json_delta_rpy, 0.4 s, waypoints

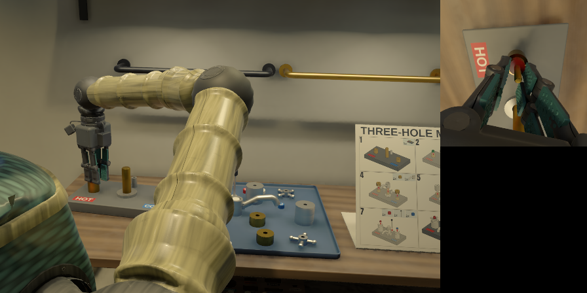R 760 299 83, 0 0 -100, 98 -21 0, 20. Base. Camera -204 -393 536, 90 31 -30, 33 -94 2

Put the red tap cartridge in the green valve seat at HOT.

{"arm": {"position": {"x": 0.2, "y": -1.0, "z": 1.7}, "grip": 0.31}}
